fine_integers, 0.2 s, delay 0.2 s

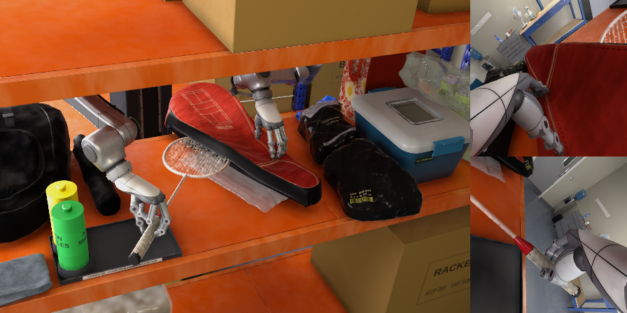R 716 -609 110, 24 -22 -94, 83 54 9, 19, tips 17 40 134, 26 75 135, 7 76 135, -11 46 60. L 581 -31 50, 1 0 -100, -96 27 -1, 104, tips 9 9 133, 25 -112 135, 5 -114 136, -12 -114 131. Base. Camera 1613 -1273 1064, -57 61 -55, 70 71 5
71608,-60943,10998,13581,24642,-1059,1894,1692,4049,13379,2601,7531,13533,740,7594,13528,-1067,4644,5993,58058,-3118,5024,-18894,25017,-24,10370,883,947,13321,2474,-11234,13488,518,-11445,13561,-1185,-11393,13071,0,0,0

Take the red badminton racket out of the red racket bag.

71813,-61164,11099,13591,24617,-1098,388,2492,8350,10878,2298,5198,12757,595,5384,12579,-1063,4563,6059,58128,-1758,4217,-17242,26252,139,10143,960,623,13462,2490,-11167,13529,776,-11129,13613,-1180,-11412,13066,-2,-11,4
